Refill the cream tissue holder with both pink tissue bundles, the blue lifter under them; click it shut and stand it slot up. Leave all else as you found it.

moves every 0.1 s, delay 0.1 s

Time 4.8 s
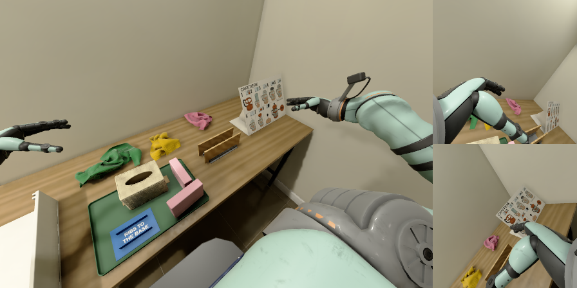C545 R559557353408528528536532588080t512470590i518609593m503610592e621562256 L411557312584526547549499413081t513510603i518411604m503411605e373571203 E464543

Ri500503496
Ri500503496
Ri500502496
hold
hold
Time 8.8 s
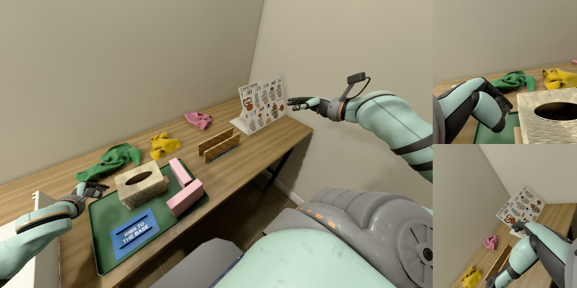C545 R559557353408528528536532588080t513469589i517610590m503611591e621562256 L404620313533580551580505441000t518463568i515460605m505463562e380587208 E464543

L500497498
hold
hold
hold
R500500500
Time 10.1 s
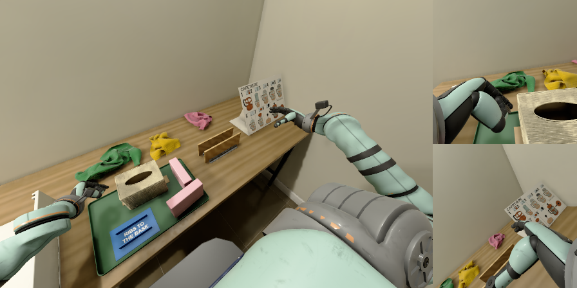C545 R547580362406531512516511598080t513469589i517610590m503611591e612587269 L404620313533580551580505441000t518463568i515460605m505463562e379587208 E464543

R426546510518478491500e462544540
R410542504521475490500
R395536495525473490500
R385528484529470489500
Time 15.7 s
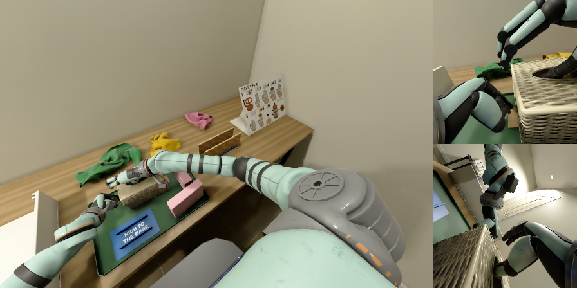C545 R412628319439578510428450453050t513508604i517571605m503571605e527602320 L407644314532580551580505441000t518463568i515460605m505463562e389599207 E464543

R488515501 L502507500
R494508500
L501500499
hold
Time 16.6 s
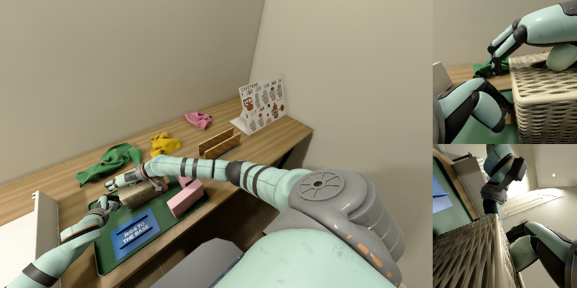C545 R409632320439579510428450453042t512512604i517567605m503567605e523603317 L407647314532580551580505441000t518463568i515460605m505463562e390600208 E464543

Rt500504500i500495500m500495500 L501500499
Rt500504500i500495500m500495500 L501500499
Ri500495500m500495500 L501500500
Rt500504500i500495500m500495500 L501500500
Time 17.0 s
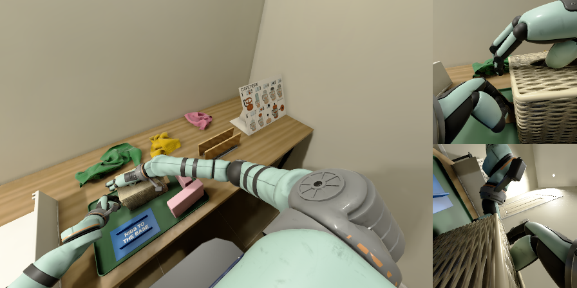C545 R409632320439579510428450453032t512517604i517561605m504561605e523603317 L407648314533580551580505441000t518463568i515460605m505463562e390601208 E464543

Ri500495500m500495500 L501500499
Rt500504500i500495500m500495500 L501500499
Rt500504500i500495500m500495500 L501500499
Rt500504500i500495500m500495500 L501500500
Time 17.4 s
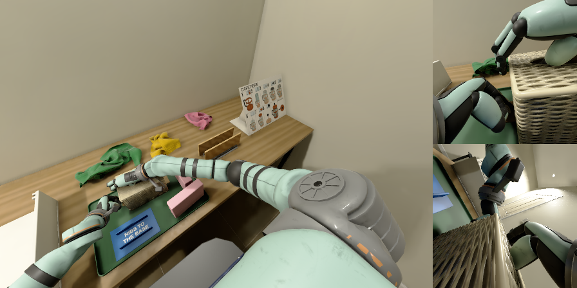C545 R409632320439578510428450453022t512520604i517555605m504555605e523603317 L407649314532580551580505441000t518463568i515460605m505463562e391601207 E464543

Rt500504500i500495500m500495500 L501500500
Rt500504500i500495500m500495500 L501500499
Rt500504500i500494500m500500499 L501500499
Rt501504500i500494500m500501500 L500500500
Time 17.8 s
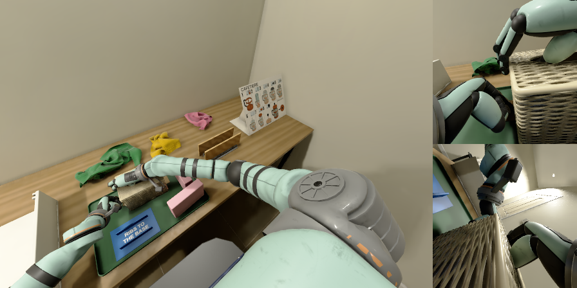C545 R409632320439578510428450453013t512525604i517549606m504551605e523603317 L407649314533579551580505441000t518463568i515460605m505463562e391601208 E464543

Rt501505500i500499500 L500503500
R501498500t500505500 L501506499i499499500
R501497500t500505500 L501508499
R501495500t500505500 L501510499
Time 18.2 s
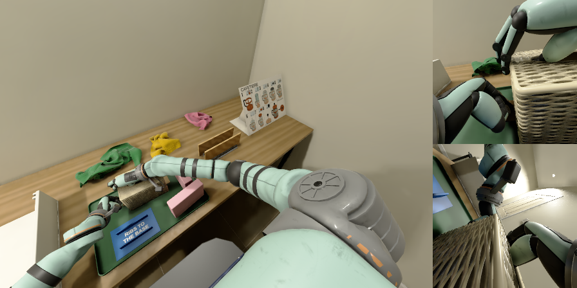C545 R408632320439578510428450452009t512530604i518549606m504553606e522603318 L406650315533579552580506441000t518463568i515462604m505463562e391602208 E464543

R500492501t501500500i500497499m500499500 L501511499i499497501
R500489501t501512496i499488496m500495498 Li499496501
R501484500t502524488i499480491m500490495 L502510498i499495502
R501485500t503527486i499480490m500490495 Li498494502
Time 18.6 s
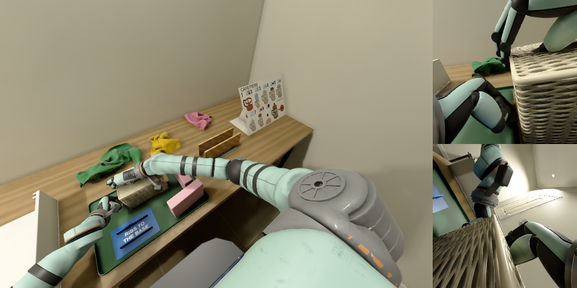C545 R408628321439578511428450453001t513534603i517546605m503550604e523601320 L406650315532579552580506441000t518464568i515463604m505463562e391602208 E464543

R500490501t502519491i500485493m500494497 Li498493502
Rt502520490i500483492m501493497 Li499495501
Rt502519491i500484493m501494498
Rt503522489i500482491m501493497
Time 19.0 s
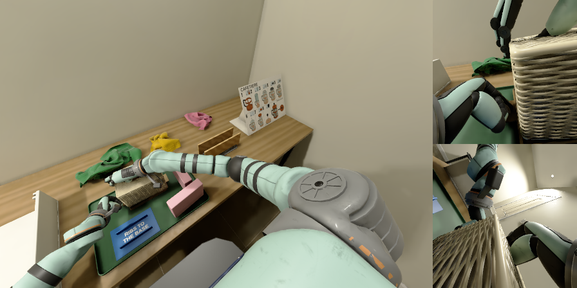C545 R408626321439578510428450453000t513535603i517545605m504549604e523600321 L406650315532579552580506441000t518463568i515463603m505463562e391602208 E464543

R500498500t503525487i499480490m500491496 Li499496501
Rt504526485i498480489m500490495 Li498495501
R501489500 L501506498e499499501
R503473501500500499500 L500500497i498494502
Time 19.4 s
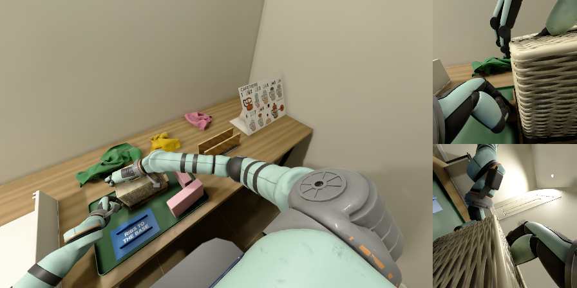C545 R408624320438578510428450453000t513536602i517545604m503549604e523599321 L406650315533579552580506441000t518464568i515463604m505463562e390601208 E464543

R510459503 L498492496
R520451504 L496482495i498493502
R529448505 L496474492502501500500i499496501
R534448505t503525486 L497471489504502501500i500501500
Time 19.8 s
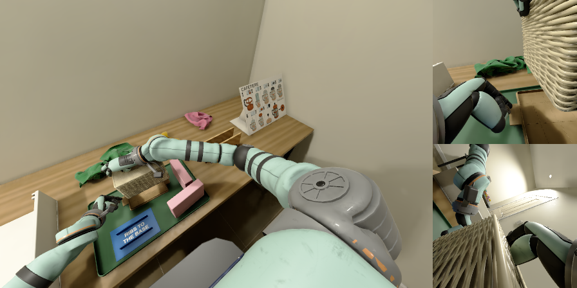C546 R417605322439579511427450453000t513536602i517545604m504549604e532591329 L405644312533579552580506440000t518463568i514457605m505463562e388598205 E464543

R539453507500499499500 L497471486507502502500i500502499e490488482
R544462509 L498473482510503502500i500502499
R550473511499499499500 L499475480511504502500
R555485512 L499476480512504503500
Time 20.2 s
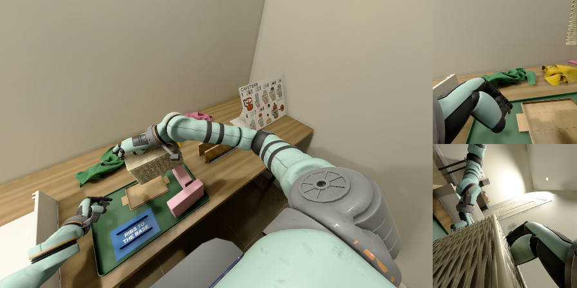C545 R435588326440579510427451453000t512536602i517545604m503549604e548582335 L403632305533573560577516438000t518463568i514460604m505463562e384594194 E464543

R558493513e555492494 L499476480513504503500
R559498513499499499500 L500476479513505503500
R558505513 L500476479513505503500
R556513513499499499500 L499476479514504503500
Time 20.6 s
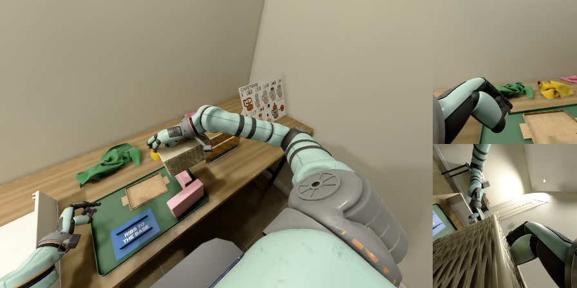C545 R460588331440580509427450452000t512536602i517545604m503549604e573578330 L402621297534562571572531438000t518463568i514459604m505463562e386594180 E464543

R551523512 L498476480514504503500
R545534511 L498476480513504503500
R539544509 L498476480513504503500
R532550507 L498476480514504503500
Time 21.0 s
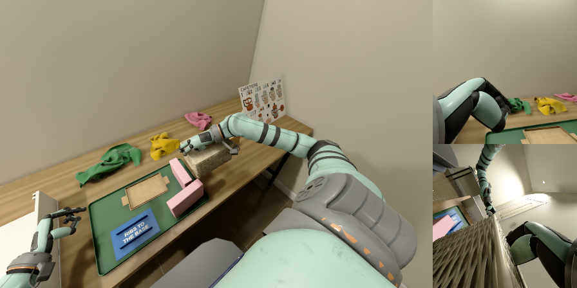C545 R480602336440580508428450452000t512536602i517545604m503549604e588584318 L401611289537549579566546441000t518463568i514459604m505463562e392596168 E464543

R527552506500500499500 L498477479514504503500
R525550506 L498477479513504502500
R520544504500500499500 L498478481512504502500
R512535502 L498480483511504503500
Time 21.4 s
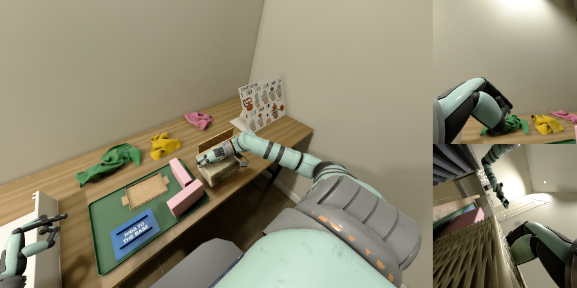C545 R490624338440580507428450452000t512536602i517545604m503549604e590595307 L401600280541535585561559447000t518463568i514459604m505463562e404602159 E464543

R505527500 L498483485510503502500
R502523500 L499486488508502501500
R501517499t504524487m500490495 L500490492506501501500
L500495496
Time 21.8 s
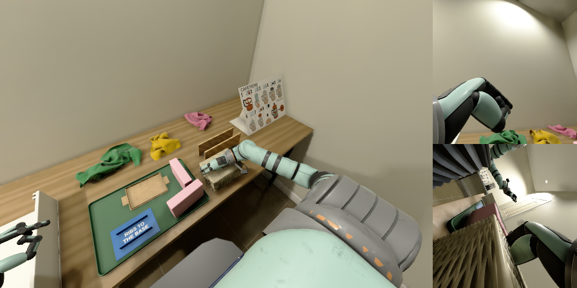C545 R491635339440580507428450452000t512536602i517545604m503549604e588600303 L400594275543526587557566452000t518463568i514459604m505463562e411606156 E464543

hold
R500500499500500499500
hold
hold
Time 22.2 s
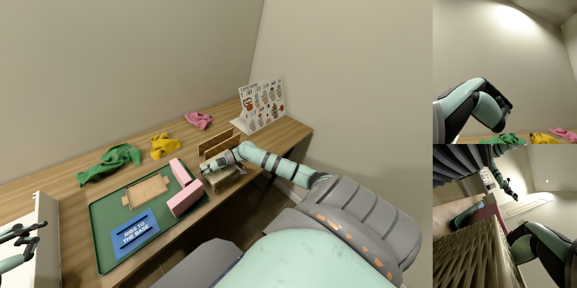C545 R492635339441580507427451452000t512536602i517545604m502549604e588600304 L400594275543525587557567452000t518463568i514459604m505463562e411606157 E464543

R500498500
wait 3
R500499499t503521490i499483492m501491495
Rt501509496i500493497m501496498
Rt500499500i499500500m500501500
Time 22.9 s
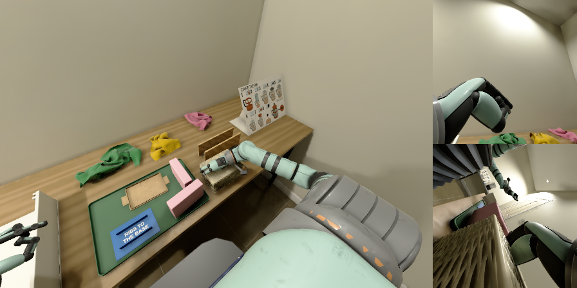C545 R491635339441580507427451452000t512535602i518545604m502549604e588600304 L400594275543525587557567452000t518463568i514459604m505463562e411606157 E464543

Rt500499500i499501500m500501500
Rt500499500i500502500m500502500
Rt500499500i500502500m500502500
Rt500496500i500504500m500504500
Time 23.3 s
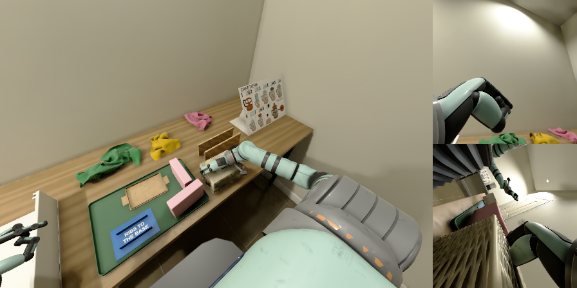C545 R491635339441580507427451452004t512533603i517548605m502551604e588600304 L400594275543525587557567452000t518463568i514459604m505463562e411606157 E464543

R501498499t500486501i500512500m500510500
Rt501477501i500517500m500515500
Rt501477501i501519501m501518501
Rt500480501i501519501m501519501
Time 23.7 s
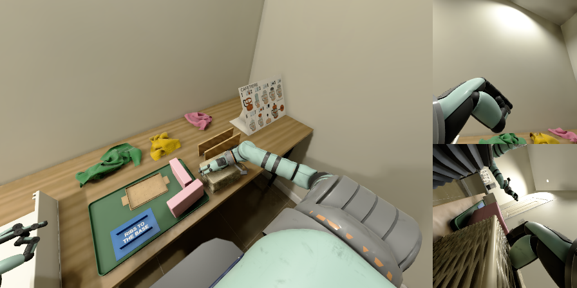C545 R492635339441580507427451452033t513517604i517561605m502563605e588600304 L400594275543525587557567452000t518463568i514459604m505463562e411606157 E464543

Rt500486500i500515500m501514500
Rt500492500
hold
Ri500502500
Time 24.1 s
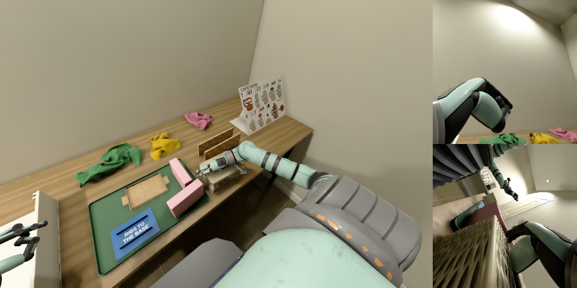C545 R492635339441580507427451452067t512500604i517579605m503580605e588600304 L400594275543525587557567452000t518463568i514459604m505463562e411606157 E464543

Rt500499500
R501498499
R507489498
R516478498
R522470497
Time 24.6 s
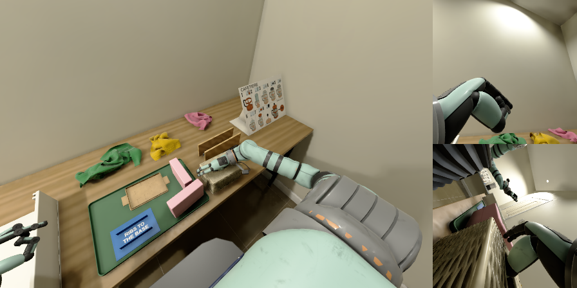C545 R495630338441581507427451452068t512499604i517580605m503580605e592596303 L400594275543525587557567452000t518463568i514459604m505463562e412606157 E464543

R524466496
R515466490502494501500
R502468483505487501500
R481477476507480501500
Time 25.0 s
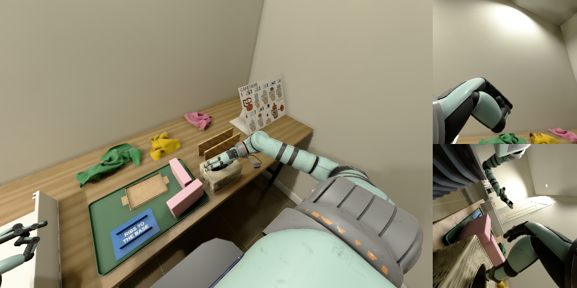C545 R501616334440580505432453444068t512499604i517580605m503580605e598588304 L400594275543525587557567452000t518463568i514459604m505463562e411606157 E464543

R462488471509475501500
R453494469510472501500
R451496468510471501500
R451496468511472501500
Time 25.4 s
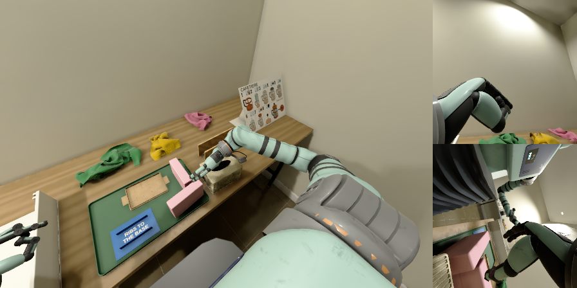C545 R482613320440579492461462416068t512499604i517580605m503580605e582591318 L400594275543525587557567452000t518463568i514459604m505463562e412606156 E464543

R451496468511472501500
R451496467511471501500
R451496466511472501500
R451496467511472501500
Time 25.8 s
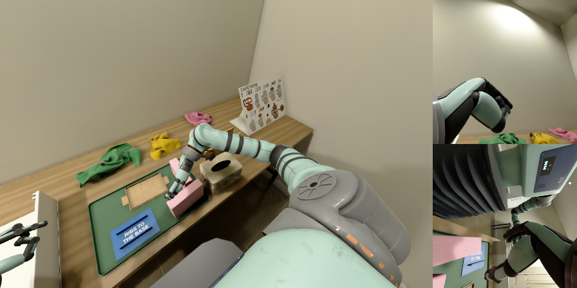C545 R460613306445581480502478403068t512499604i517580605m503580605e552592329 L400594275543525587557567452000t518463568i514459604m505463562e412606156 E464543

R451496468511472501500
R452496468511473501500
R453496468511473501500
R459496471510476501500
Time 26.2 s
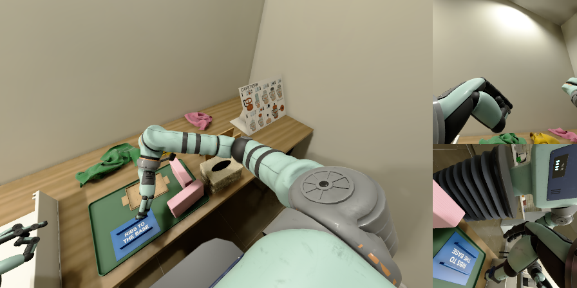C545 R439612293455585472543493410068t512499604i517580605m503580605e517585329 L400594275543525587557567452000t518463568i514459604m505463562e412606156 E464543

R466496476508481501500
R481497486505489501500
R495498495
hold
